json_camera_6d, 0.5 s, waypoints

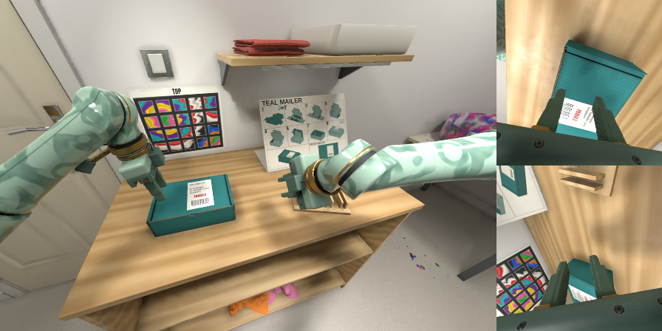R 98 57 443, -33 24 91, 19 96 -19, 30. L -228 63 432, 12 76 64, -35 -57 74, 40. Base. Head -15 36. Camera 445, 0 -81 -59
{"right": {"position": [0.098, 0.057, 0.443], "rotation": [0.925, -0.106, 0.365, 0.186, 0.964, -0.191], "gripper": 0.030}, "left": {"position": [-0.228, 0.063, 0.432], "rotation": [-0.928, 0.317, -0.194, -0.350, -0.572, 0.742], "gripper": 0.040}, "base": [0.000, 0.000, 0.000], "head": [-0.260, 0.629]}

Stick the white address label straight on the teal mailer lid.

{"right": {"position": [0.098, 0.057, 0.443], "rotation": [0.925, -0.102, 0.365, 0.181, 0.965, -0.189], "gripper": 0.030}, "left": {"position": [-0.282, 0.063, 0.398], "rotation": [-0.905, 0.318, -0.283, -0.416, -0.523, 0.744], "gripper": 0.040}, "base": [0.000, 0.000, 0.000], "head": [-0.259, 0.629]}
